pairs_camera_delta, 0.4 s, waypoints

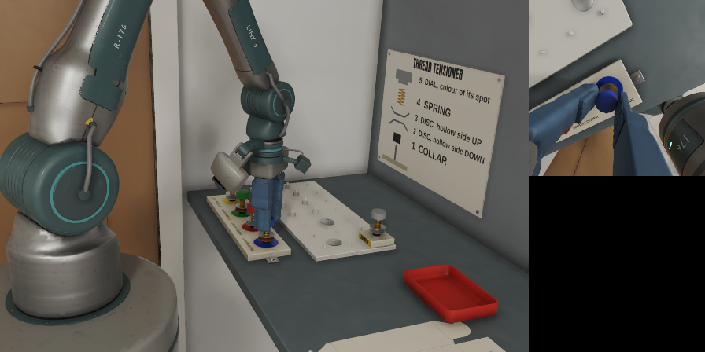R -2 94 1104, -3 94 33, -43 29 -85, 28. Base. Camera 517, 2 -94 -33

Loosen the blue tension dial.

position x=+11 y=-1 z=+1 rotation rx=+1.1 ry=-47.2 rz=-16.9 grip=-27 | base forward=+0 left=+0 turn_left=+0.0
